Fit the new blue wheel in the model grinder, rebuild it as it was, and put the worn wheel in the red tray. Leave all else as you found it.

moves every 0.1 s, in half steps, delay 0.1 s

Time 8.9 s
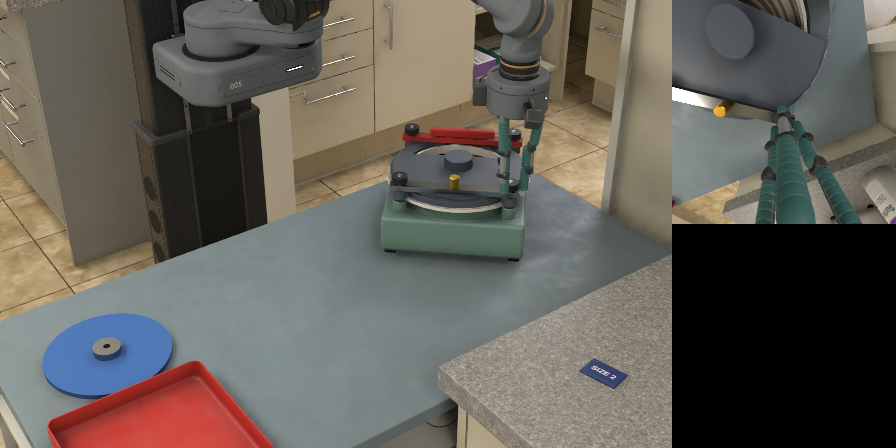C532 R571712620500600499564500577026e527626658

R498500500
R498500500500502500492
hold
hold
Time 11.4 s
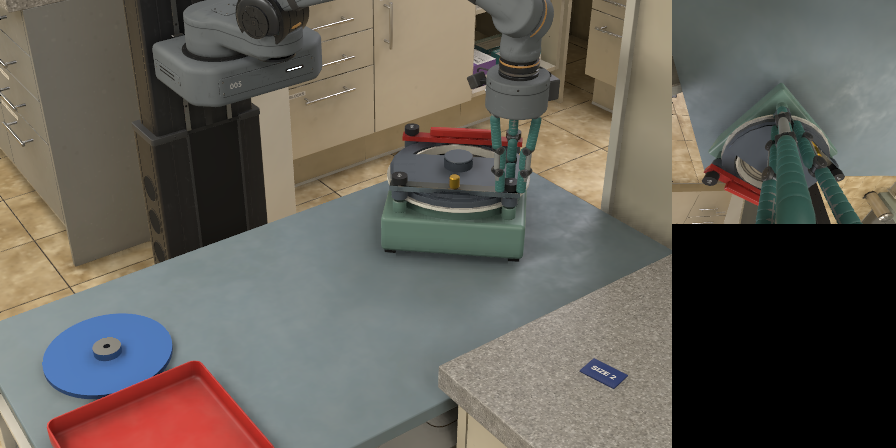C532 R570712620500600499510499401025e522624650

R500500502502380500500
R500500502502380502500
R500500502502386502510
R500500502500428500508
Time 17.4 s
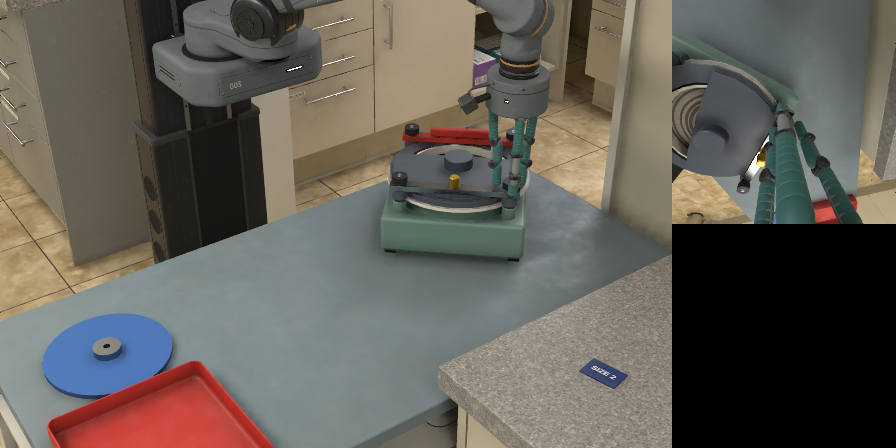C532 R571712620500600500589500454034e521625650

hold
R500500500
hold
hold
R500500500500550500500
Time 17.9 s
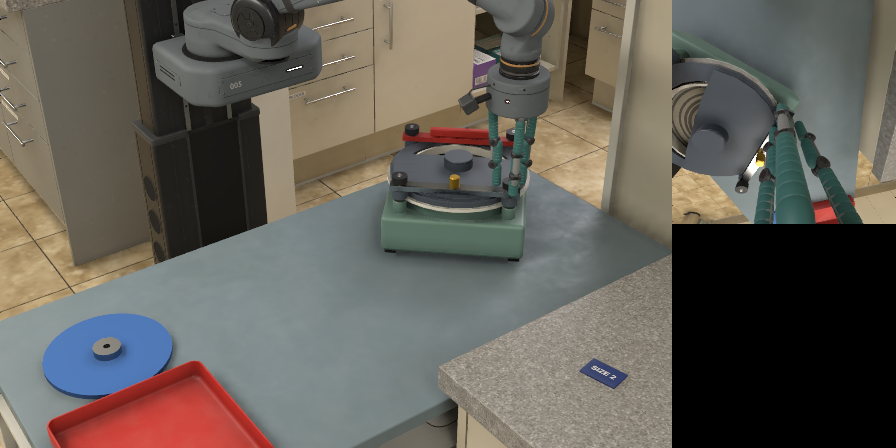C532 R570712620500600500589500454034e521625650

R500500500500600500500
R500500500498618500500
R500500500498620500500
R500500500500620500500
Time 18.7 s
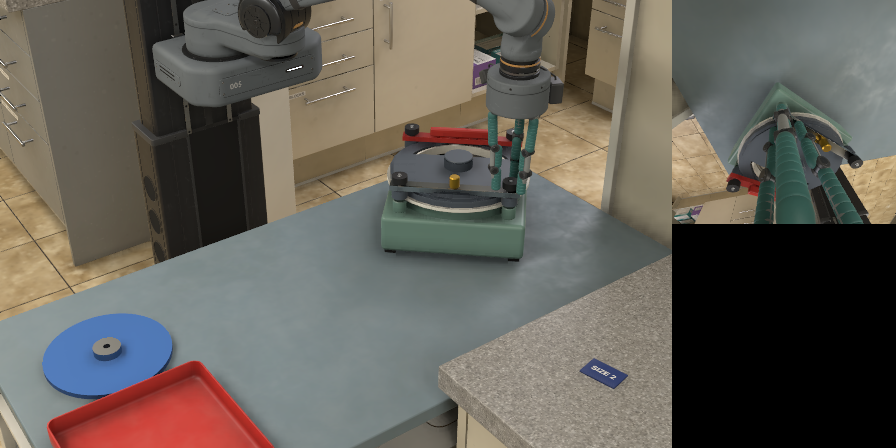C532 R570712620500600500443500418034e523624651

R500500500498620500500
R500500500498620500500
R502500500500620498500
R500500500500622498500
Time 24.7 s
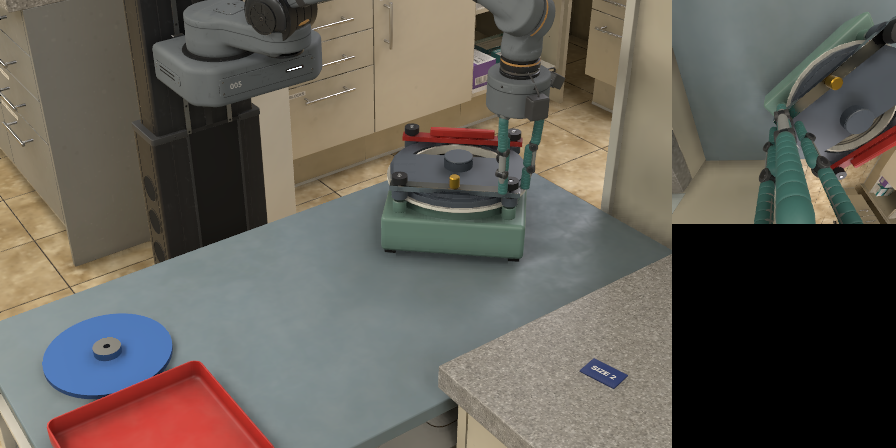C532 R570712620500600500404500527034e524624653

R500498500500620500500
R502498500500620500500
R500500500500622500500
R500500500498622500500
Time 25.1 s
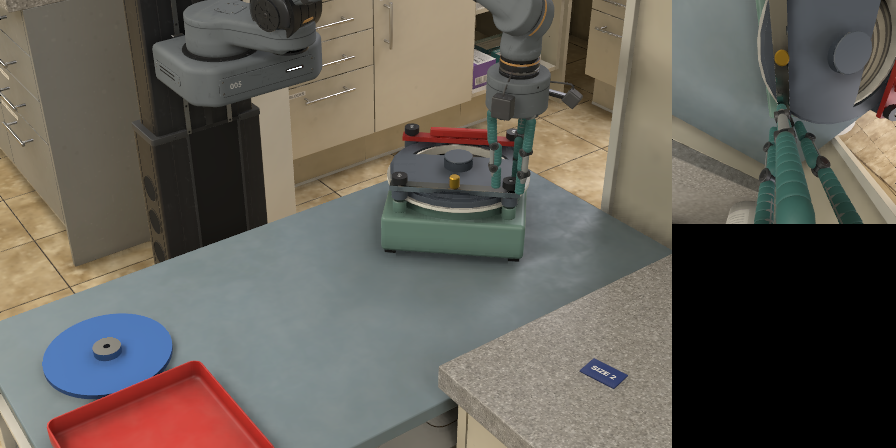C532 R571712620500600500460500592034e525624654

R500500500498620502500
R500500500498620500500e512514516
R500502500500612500488
R500500502500570500500
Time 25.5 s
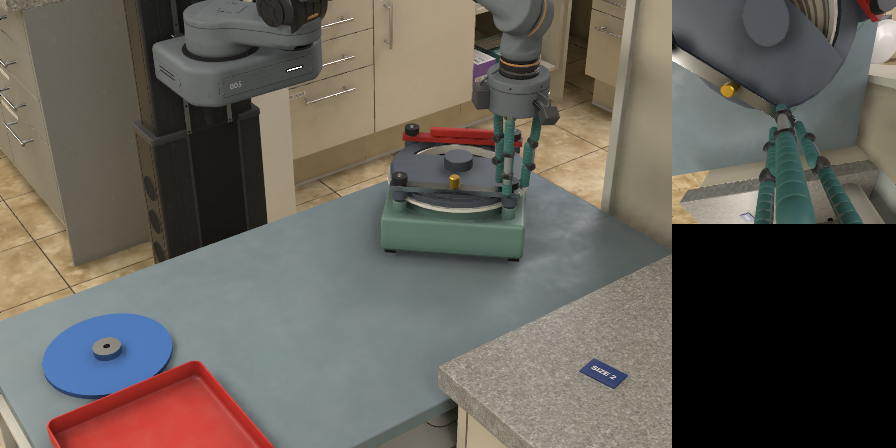C532 R571712620500600500555500584033e526626657

R500500500500526500500
hold
hold
hold
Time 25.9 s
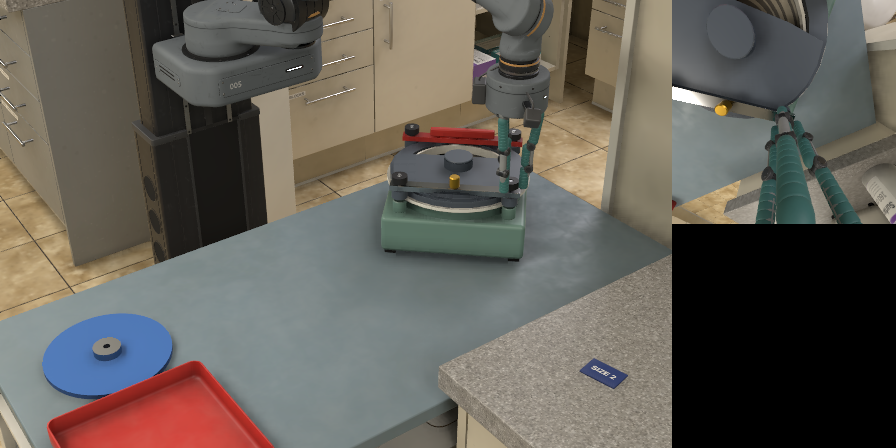C532 R570711620500600500564500576026e527626657

R500500502500500502495
hold
hold
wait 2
R500500502500450500500
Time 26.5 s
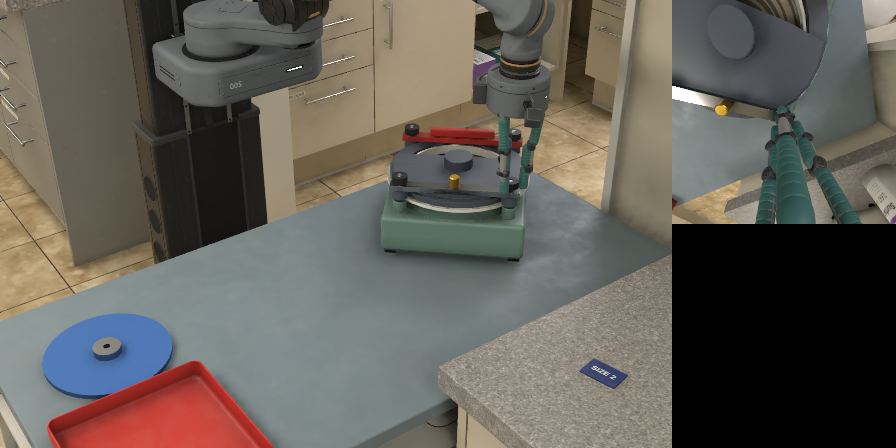C532 R571712620500600500564500576025e527626657

R500500502500400500500
R500500502500380500500
R500500502502378500500
R498498502502378500500
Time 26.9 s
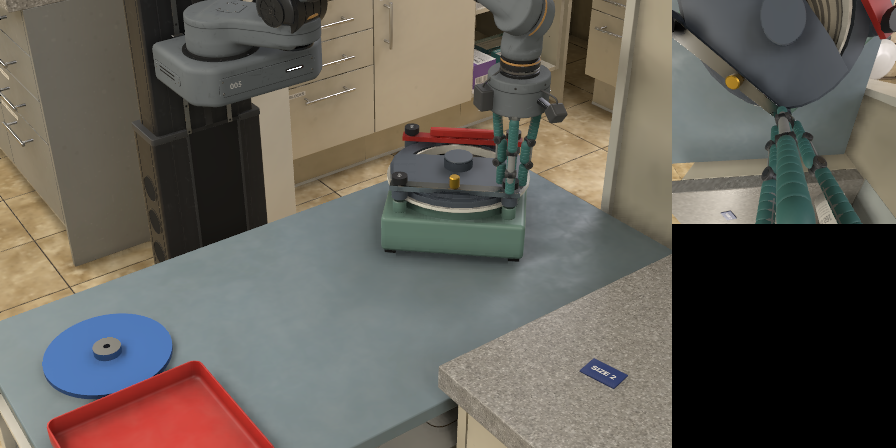C532 R571711620500600499512501599025e526625656

R498498502502380500500
R498498502502380500500
R498498500502380500500
R498498500502380502500
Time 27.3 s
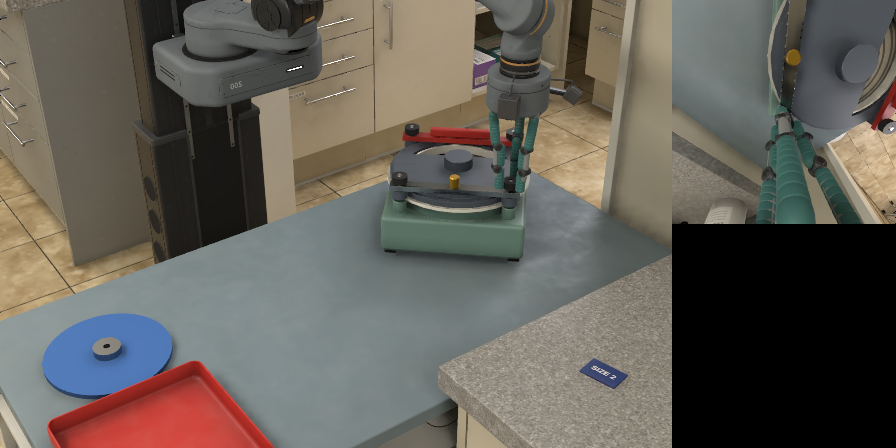C532 R571711620500600499422501563025e525623654

R498498500502378502500
R498496500502378500500
R498496500502380500500
R498496500502380500500
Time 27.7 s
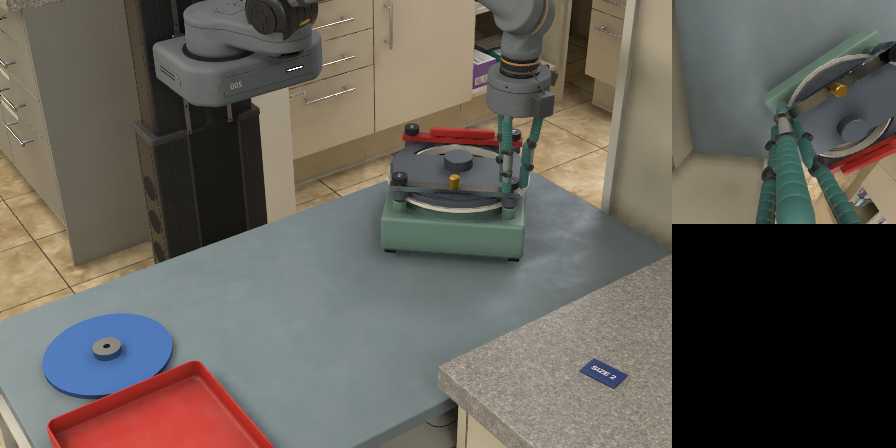C532 R571711620500600499402500478025e523623652

R498496500502380500500
R498496500500380500500
R500496500500378500500
R500496498502378500500
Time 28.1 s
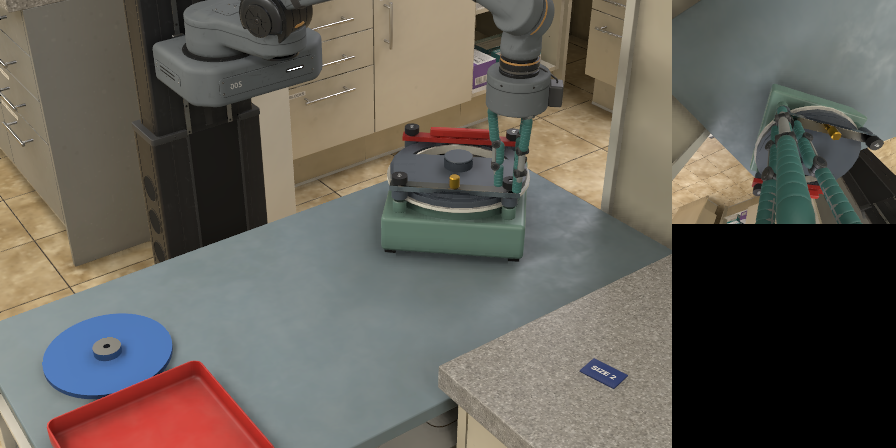C532 R571711620500600499446500416025e523623651

R500494498500380500500
R500494500500380500500
R500494500500378500500
R500494500500378500500
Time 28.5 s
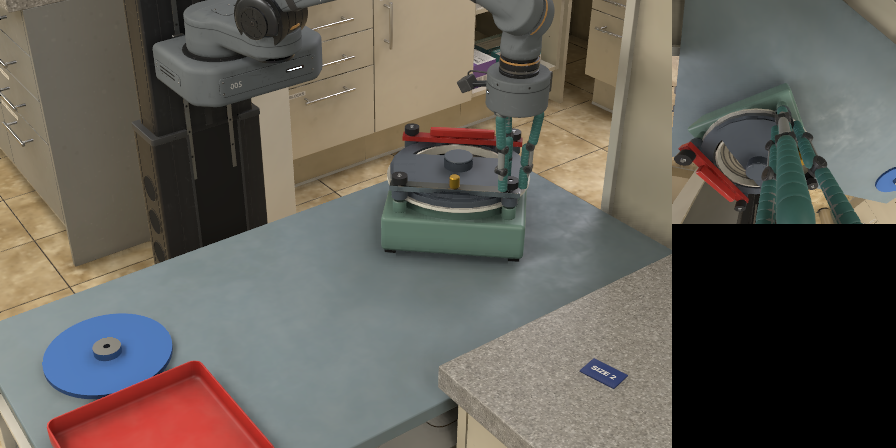C532 R570711620500600500542500409025e522624650

R500494500500378500500
R500496500502380500500
R500502500502388502500
R500502500500430502500
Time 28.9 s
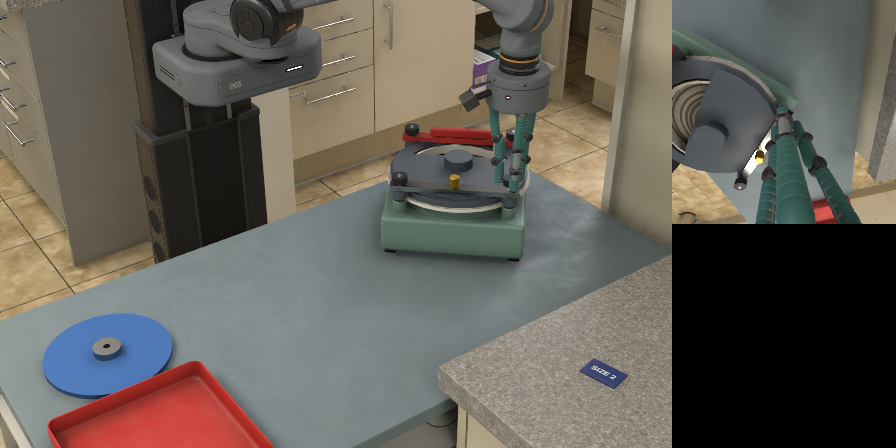C532 R571710620500600500597500476025e521625649

R500500500500474500500
hold
hold
R500492500
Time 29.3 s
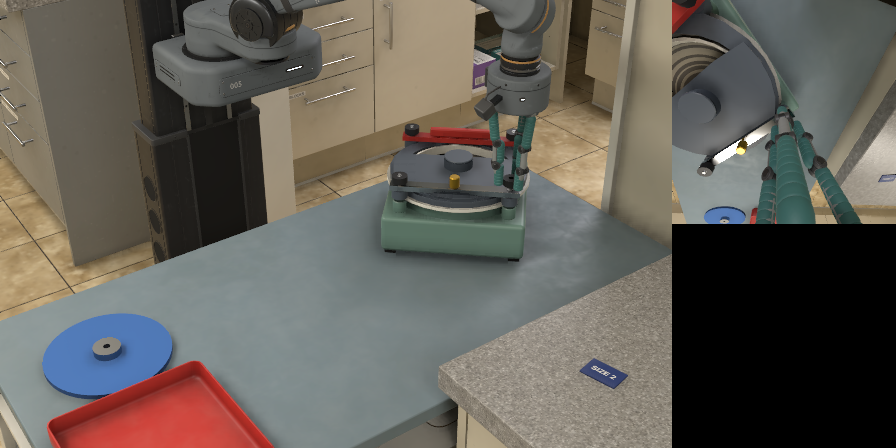C532 R571710620500600500600500497025e521625649

R500484500
R500482500
R496482499500508500500
R481478479500546500500
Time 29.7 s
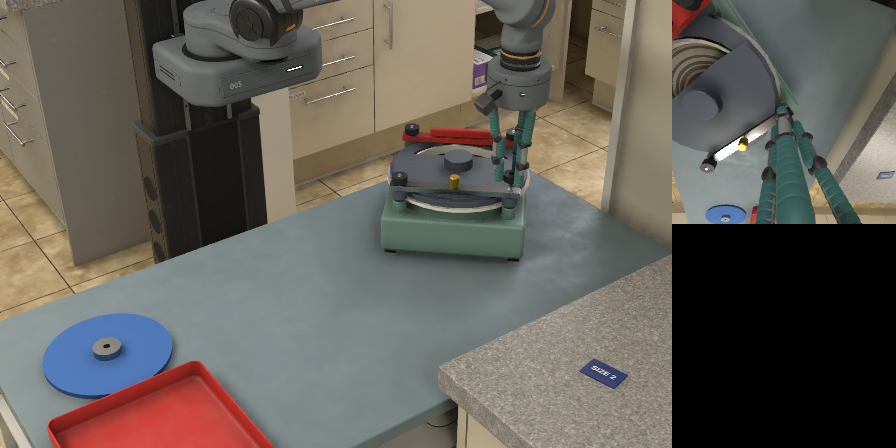C532 R570707620500600500600500496025e520624650

R465472458500588500500
R446480438500608500500
R438498427500610500500
R443530432500612500500
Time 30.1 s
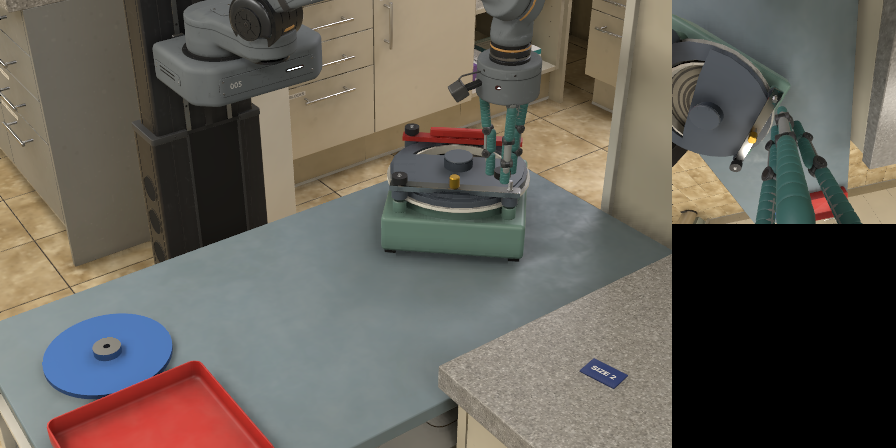C532 R562703610500600500578500438025e514621643

R454558446498612500500
R468582464498612502500
R479594476498612500500
R486602482498612500500
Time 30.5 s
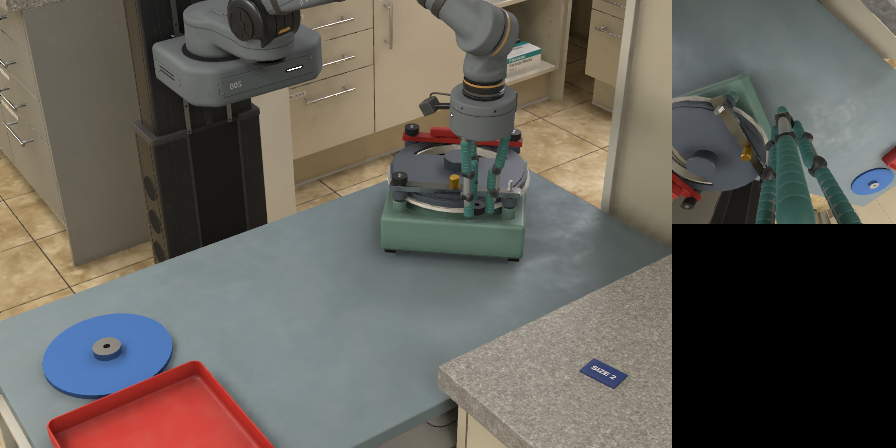C532 R553714600500600500517500401025e512624638

R488600484498612498500
R491590488498612498500
R492578489498606498500
R495558495498580500500
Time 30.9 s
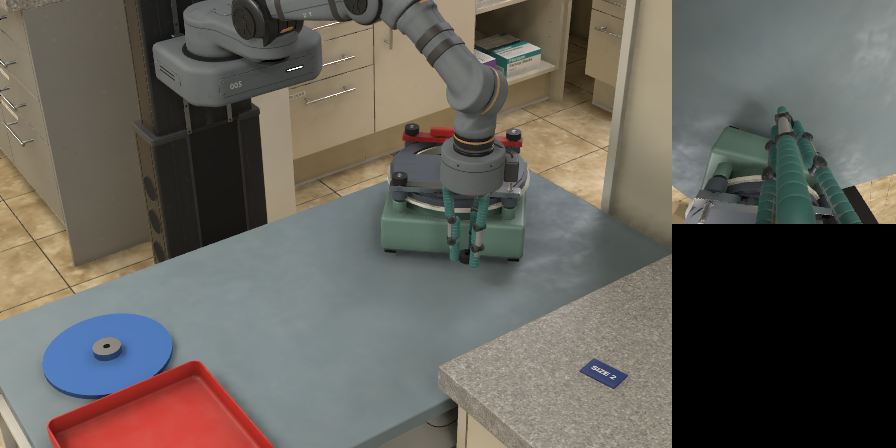C532 R550737596500600500430500428025e515637633

R499538496498548500500
R502522500498522498500
R500514502
R500506500500500500500
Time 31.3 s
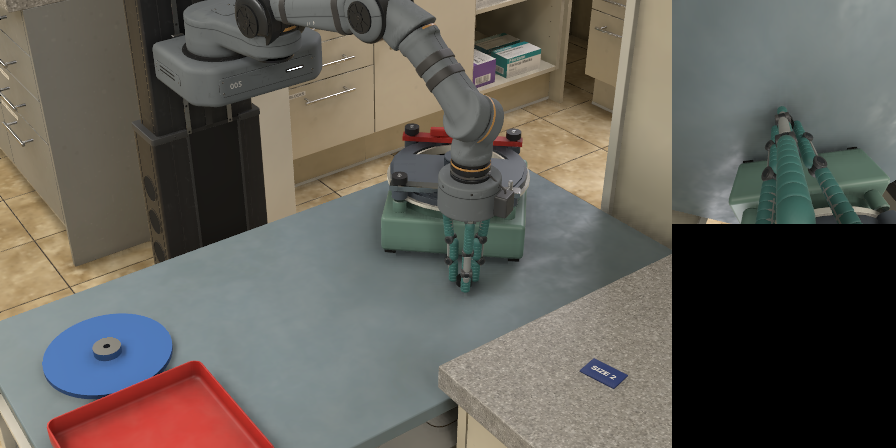C532 R550745595500600499411500454025e516640633

hold
hold
R500506500500498500511
hold
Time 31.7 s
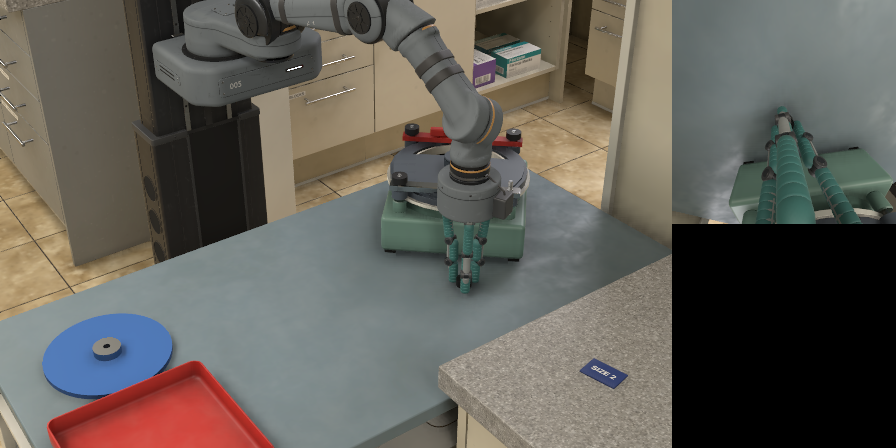C532 R550745595500600500411500454026e516641632

hold
R500498500500500500500
hold
hold
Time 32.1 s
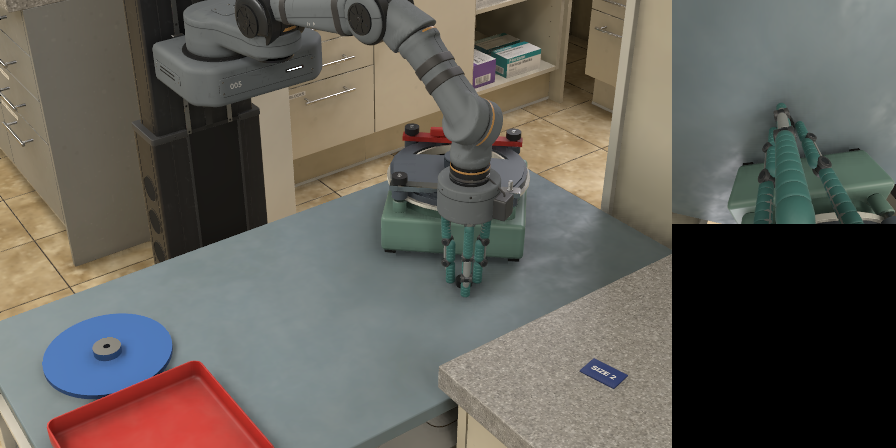C532 R550745596500600500411500453037e516641632

hold
R500478500500544500500
R498450502500588500500
R495422507498604500500
R492406512500604502497
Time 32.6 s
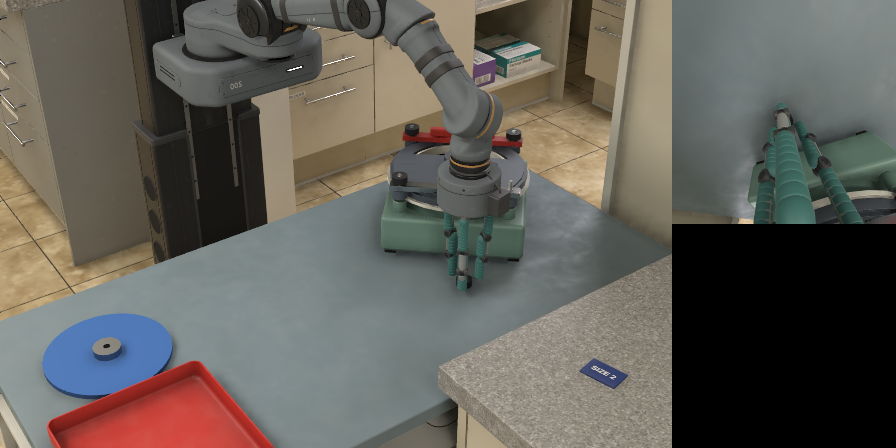C532 R549738596500600500400500493036e515633635

R489396515500606502500
R485396517500606502500
R483398524500606502500
R476404532500606502500
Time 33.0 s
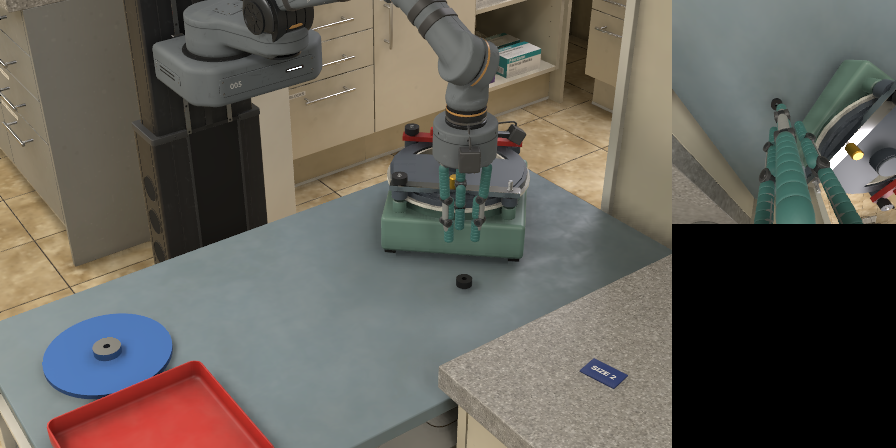C532 R547716599501600499424501565033e511619642

R460428551500606502500
R445454569500604502500
R435474581500604502500
R434484583500606502500
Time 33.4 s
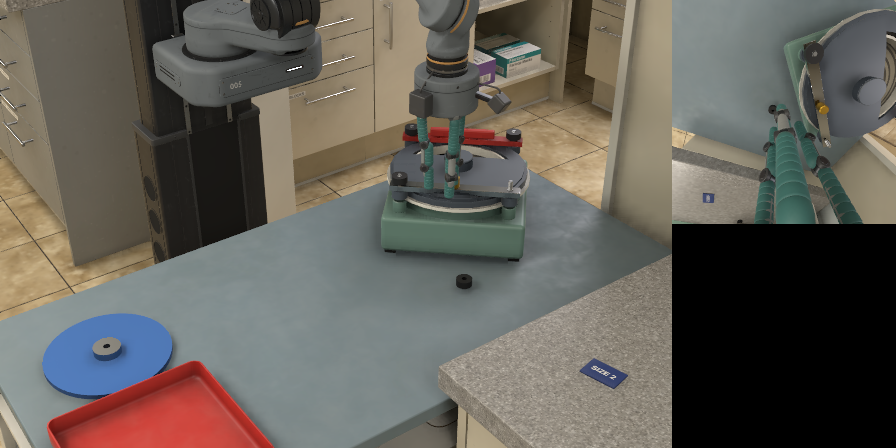C532 R539703608501600499483501599033e506607652

R439496578502606502500
R449506568502600502500
R465516546502574502500
R481522524503546504500
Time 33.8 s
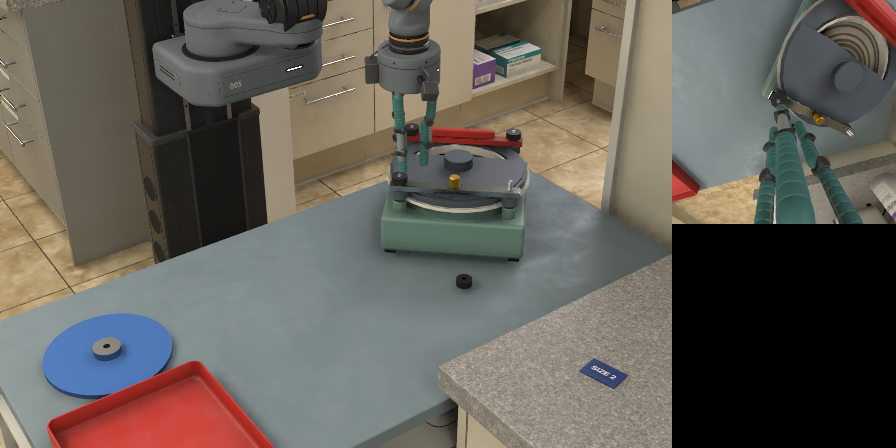C532 R525702626501600499562500578034e498597669

R492516510503522504500
R498506502500506502500
hold
hold
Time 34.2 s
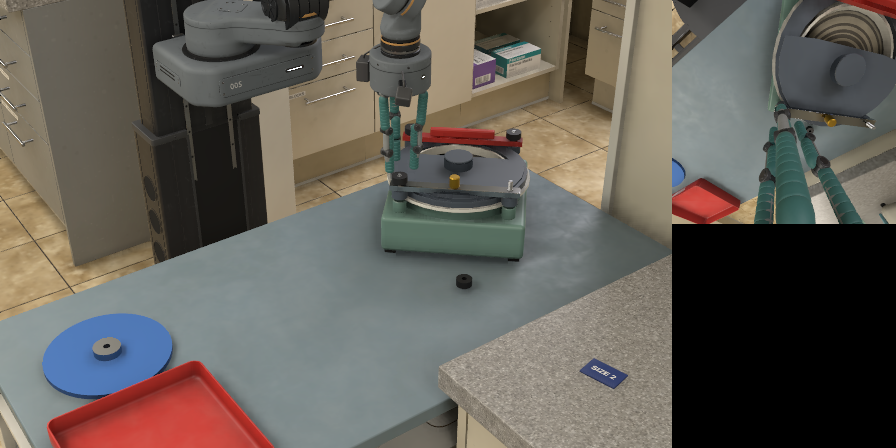C532 R524705628500600500573500569033e498597669

hold
R500502498
hold
hold
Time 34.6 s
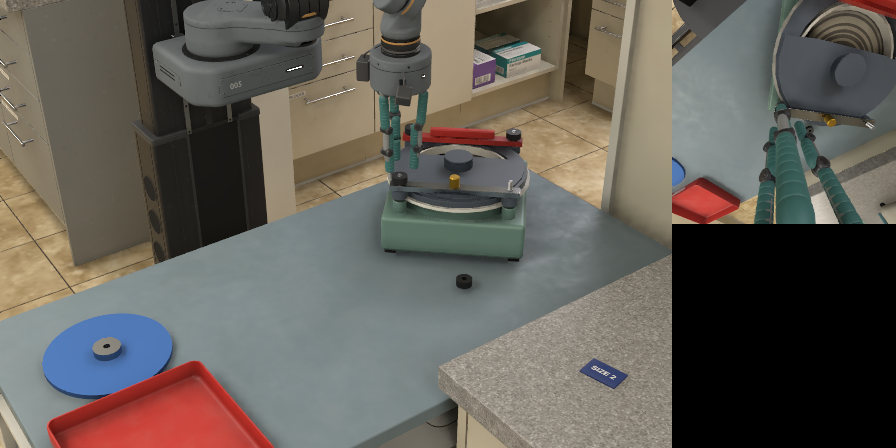C532 R524705628500600500573500569034e498597669

R500512500
R500526500
R500532500
R500530500
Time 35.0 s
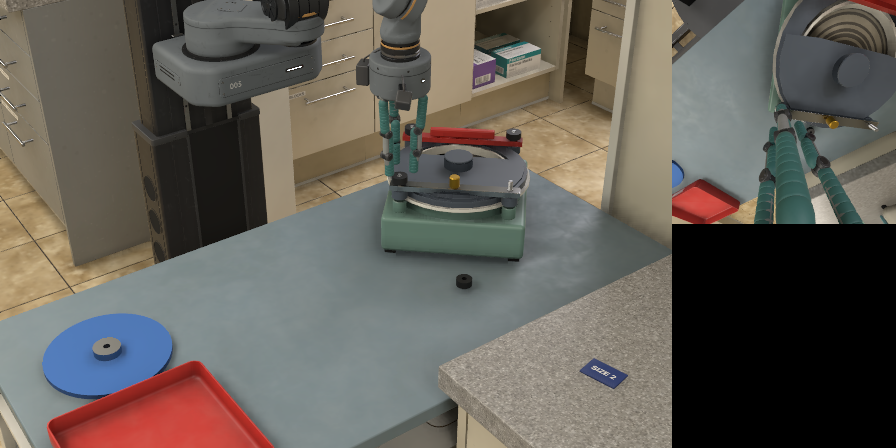C532 R524708628500600500573500569034e500599667

R500520500
R500510502
hold
hold
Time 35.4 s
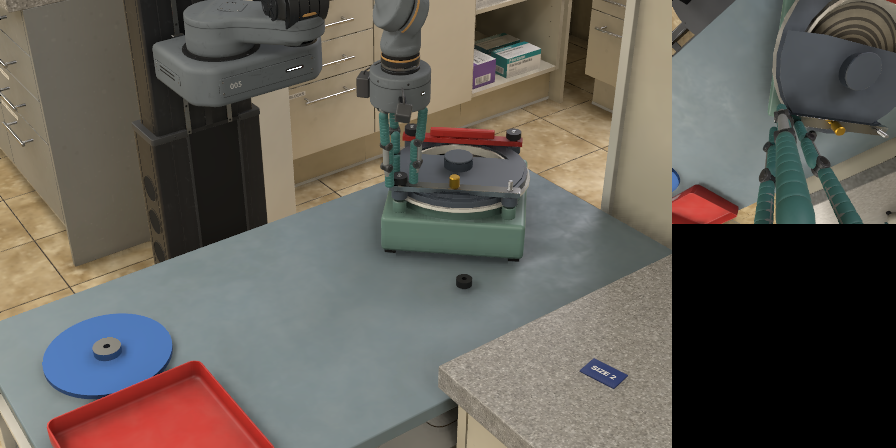C532 R524712628500600500573500569033e500600666

hold
R500500498500500500485
hold
R500500500
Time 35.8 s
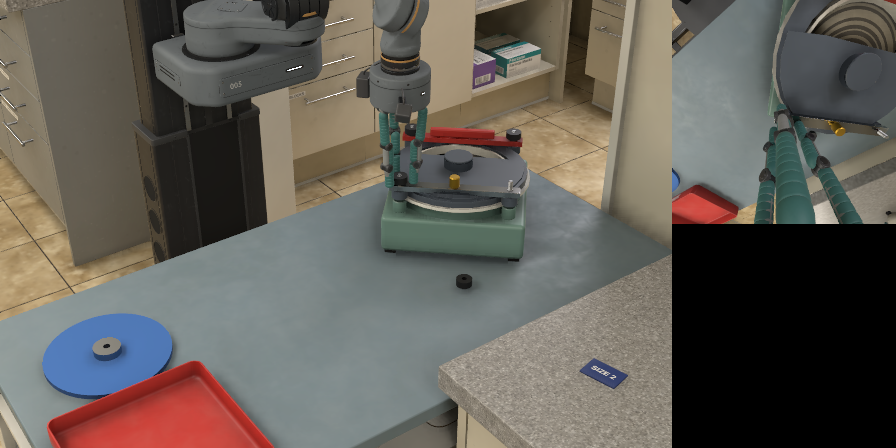C532 R524712628500600500573500569029e500600666

hold
hold
hold
hold
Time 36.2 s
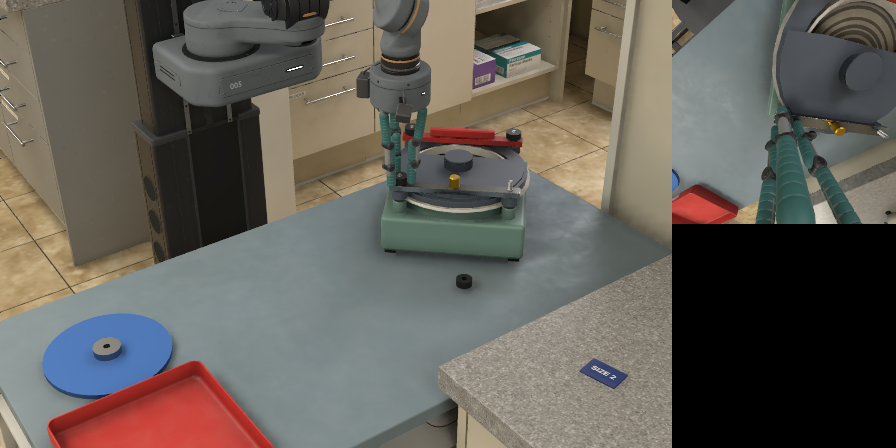C532 R524712628500600500572500569025e500600666

hold
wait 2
R500500502500450500500
R498500502500400500500e500500498
R498500502502380500500
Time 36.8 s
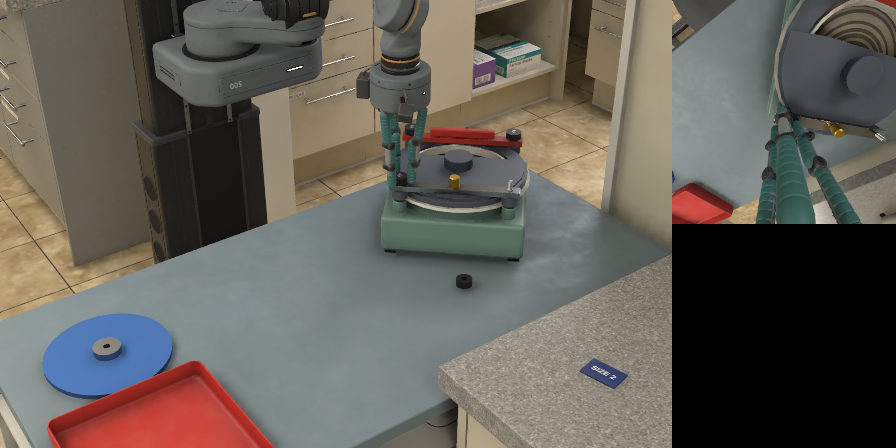C532 R524712628500600499554500584025e500600666

R498500502502380500500
R498500502502380500500
R498500500502380500500
R498500500502380500500
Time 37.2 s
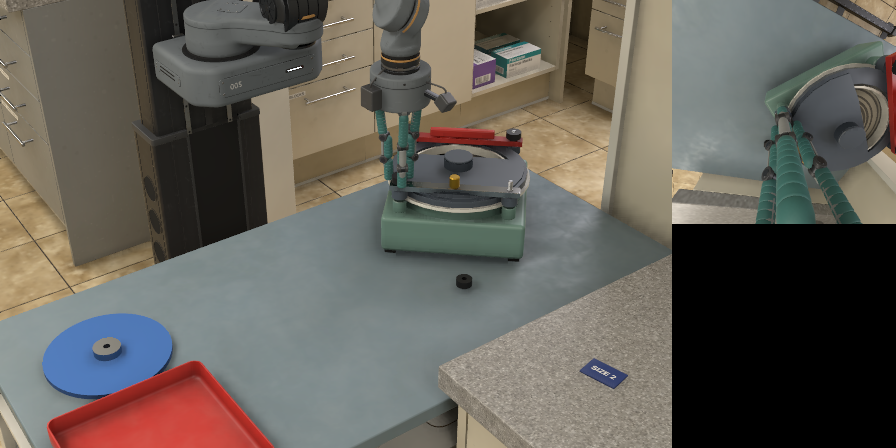C532 R524712628500600499479501598025e500599665

R498500500502378500500
R498500500502378500500
R498500500502380502500
R498500500502380502500
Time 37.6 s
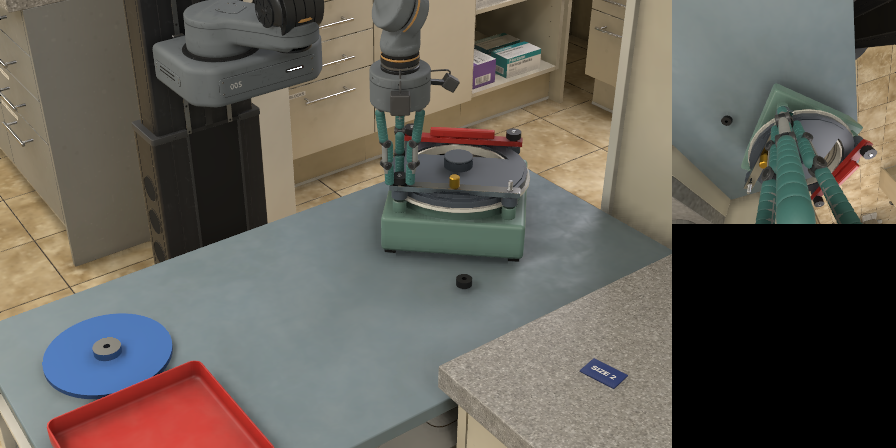C532 R524712628500600499406501534025e498598662

R498500500502380500500
R498500500502378500500
R500500500502378500500
R500500500502380500500
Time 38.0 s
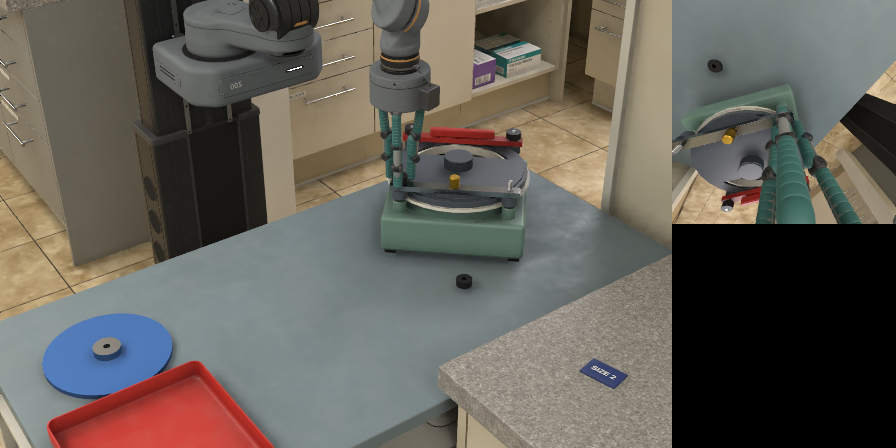C532 R524712628500600499410500457025e497597661

R500500500502380500500
R500500500502380502500
R500500500500380502500
R500500500500378500500
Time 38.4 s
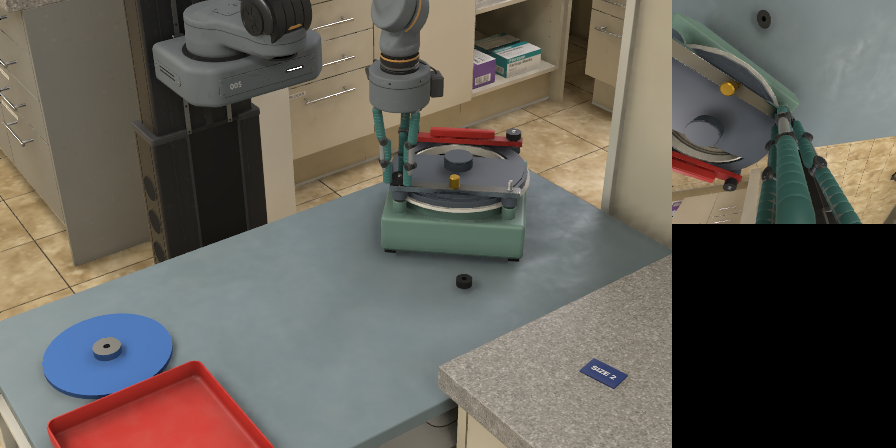C532 R524712628500600500488500401025e495597658

R500500500502378500500
R500500500502380500500
R500500500500388500510
R500500500500428500508
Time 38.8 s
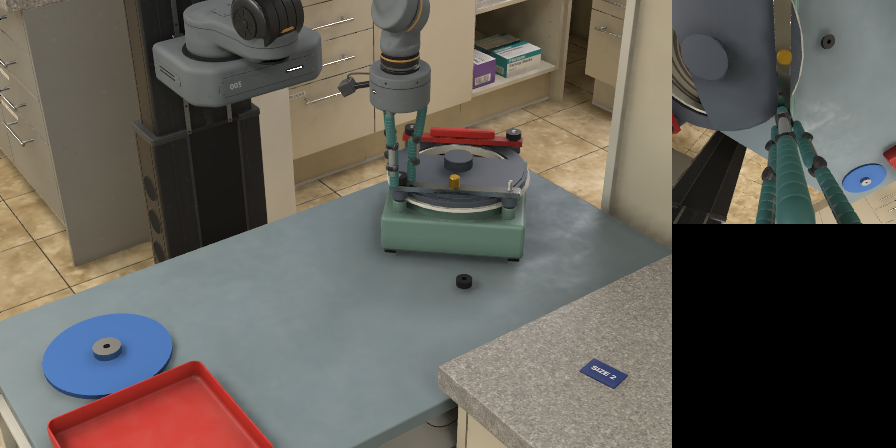C532 R524712628500600500569500428026e493597656

hold
R500500500
R500500500500508500500
R500500500500550500500
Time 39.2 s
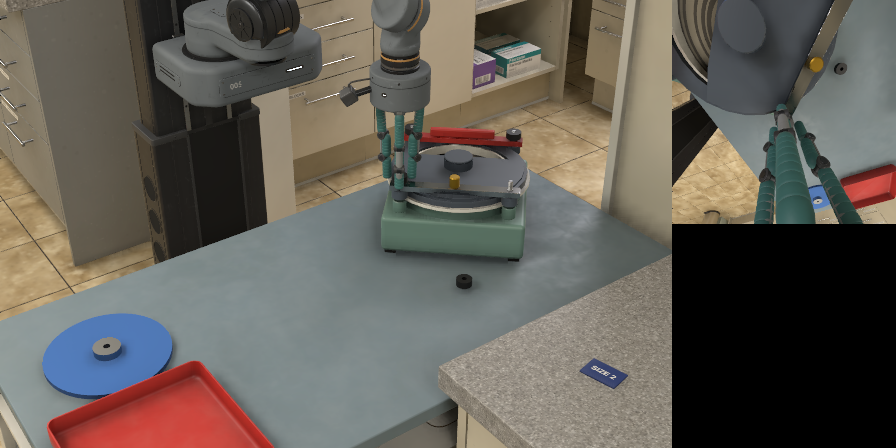C532 R524712628500600500583500444033e492597656

R500500500500596500500
R500500502500618500500
R500500502500620500500e515500513
R500500500500620500500
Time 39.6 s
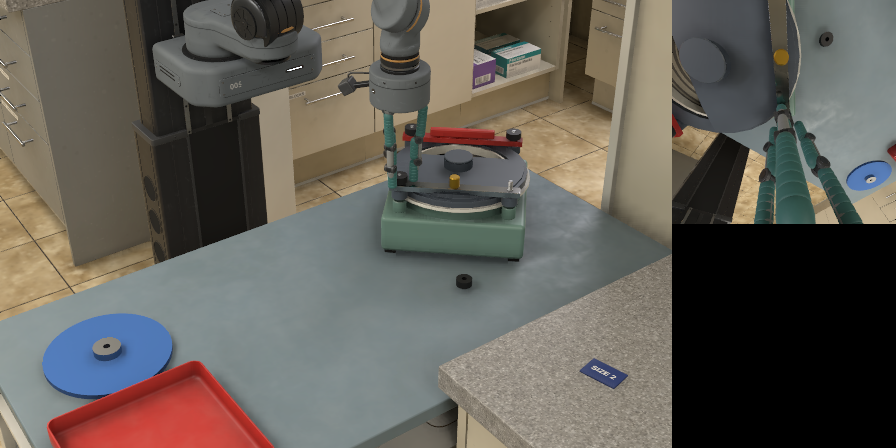C532 R524712628500600500528500404033e494597658

R502500500498620502500
R500500500498620502500
R500500500500620500500
R500500500500620500500
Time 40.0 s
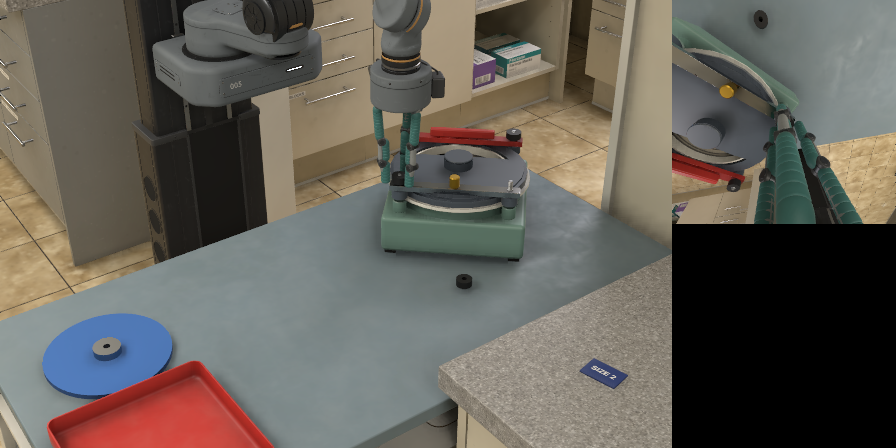C532 R524712628500600500452500412033e496597659

R500500500498622500500
R500500500498622500500
R500500500498620500500
R500500500500620502500
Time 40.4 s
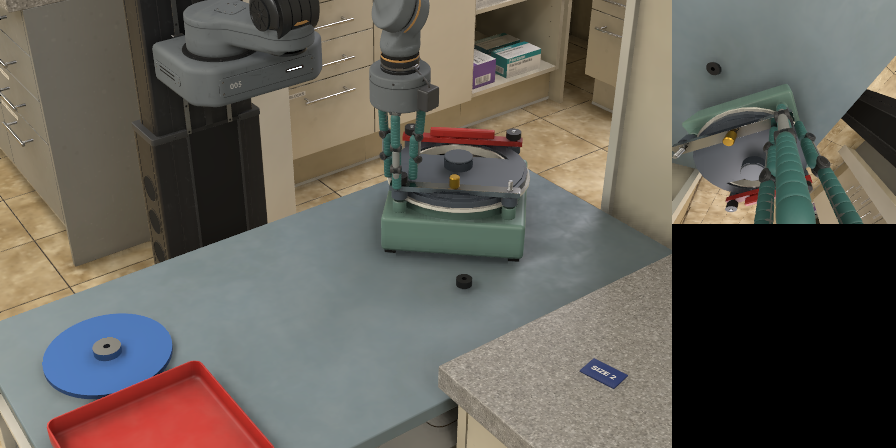C532 R524712628500600500400500494033e498598662

R500500500500620502500
R500500500498620500500
R500500500498620500500
R500500500498620500500
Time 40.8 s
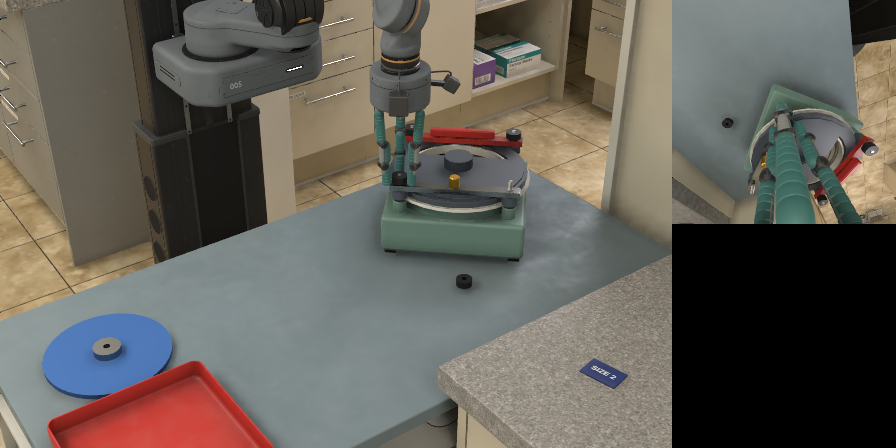C532 R524712628500600500433500574033e499598664

R500500500500620502500
R500500500500620502500
R500500500498620500500
R500500500498622500500
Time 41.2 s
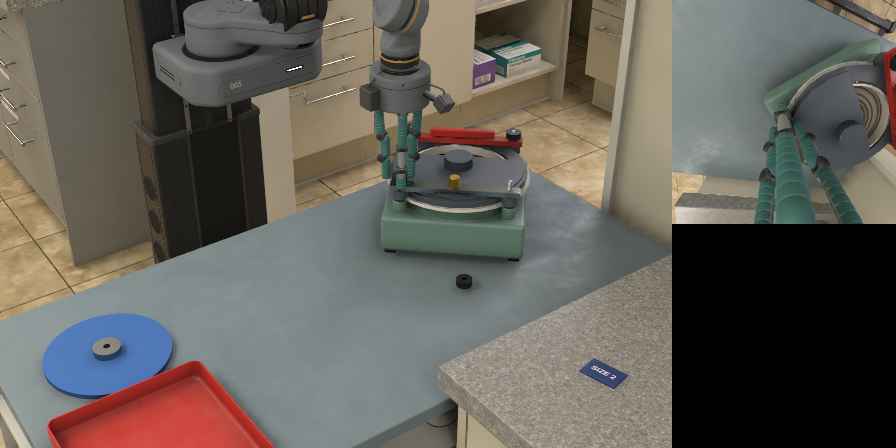C532 R524712628500600500516500599033e500600665

R500500502498614500489
R500500500500570502500
R502500500500524502500
R500500500500504500500
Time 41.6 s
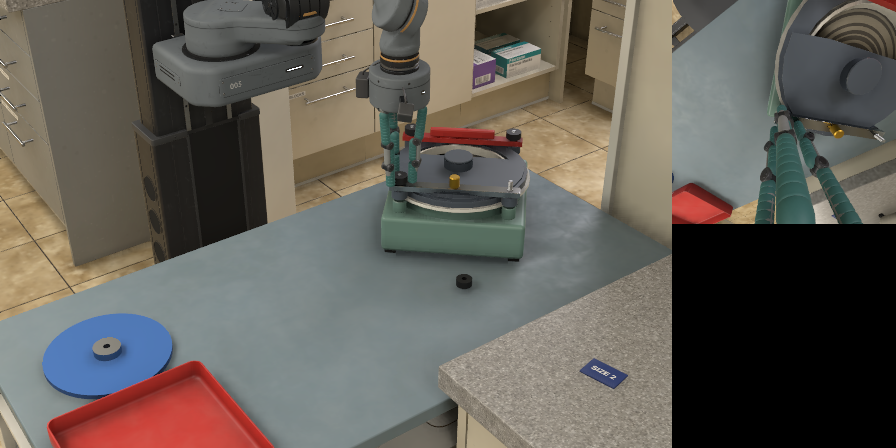C532 R524712628500600500572500569027e501600666

hold
hold
R498500502500490500495
R498500502500450500500
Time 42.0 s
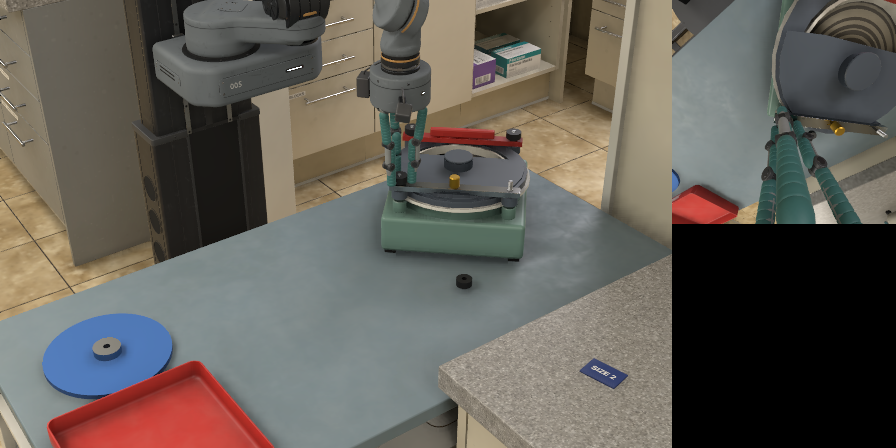C532 R524712628500600500572500569026e500600667

R498500502500406500500
R498500500502382500500
R498500500502378500500
R498500500500378500500
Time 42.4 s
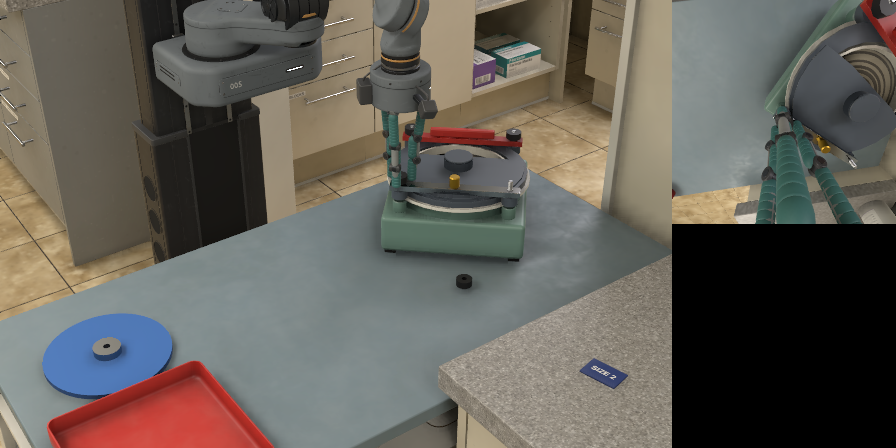C532 R524712628500600500513500599025e500599665

R498500500500378500500
R498500500500378500500
R498498500502378500500
R498498500502380500500
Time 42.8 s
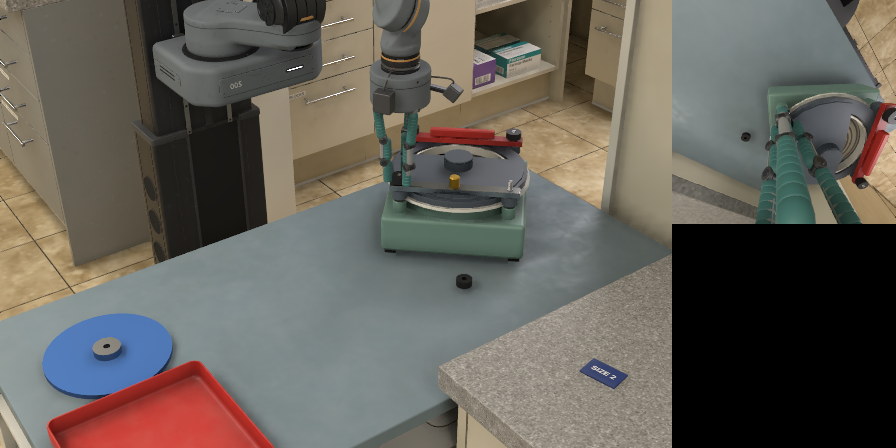C532 R524712628500600500430500571025e499598663

R500498500502380500500
R500498500502378500500
R500498500502378500500
R500498500502380500500
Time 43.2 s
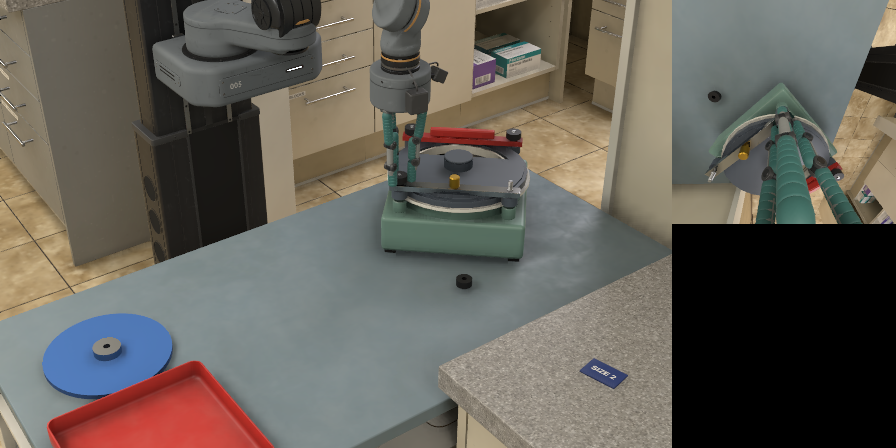C532 R524712628500600500401500489025e497597661

R500498500502380500500
R500498500502380500500
R500498500502378500500
R500498500502378500500
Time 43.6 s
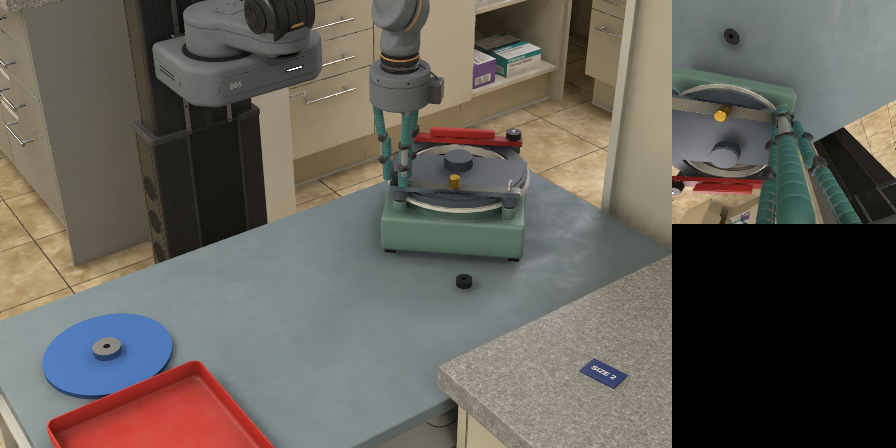C532 R524712628500600500446500416025e495597659

R500498500502380500500
R500498500500380500500
R500498500500380500500
R500498502500380500500
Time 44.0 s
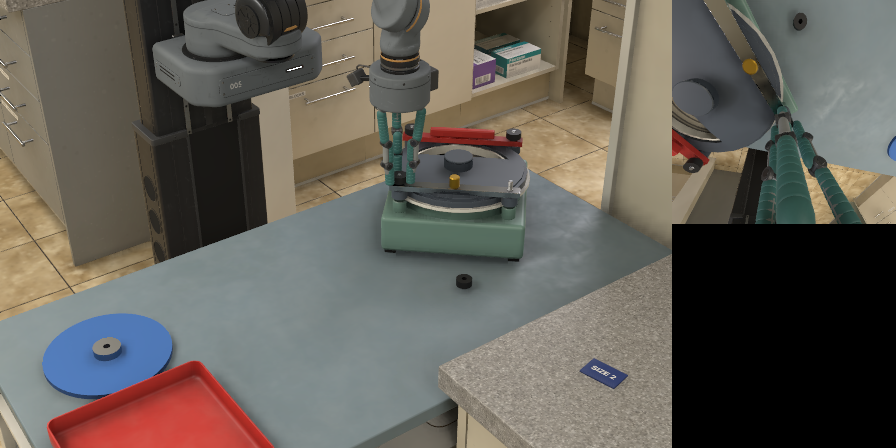C532 R524712628500600500521500402025e494597657

R500498502502388500510
R498498502502428500508e500500500
hold
hold
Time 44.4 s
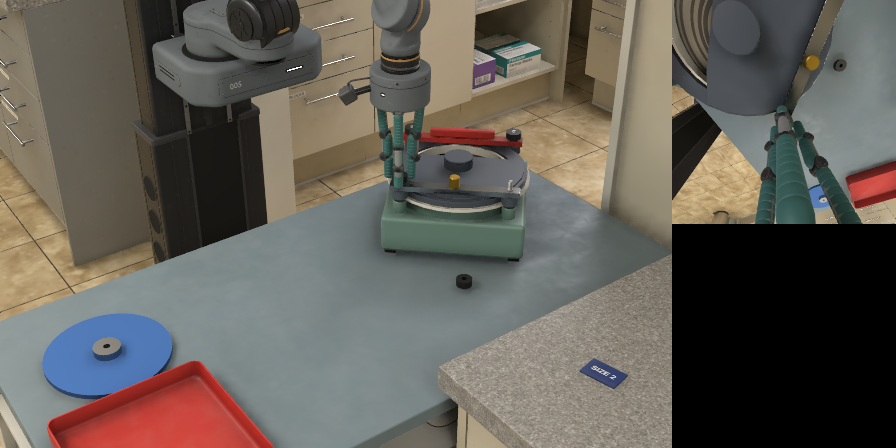C532 R523712628500600500582500443031e493597656

hold
hold
hold
hold
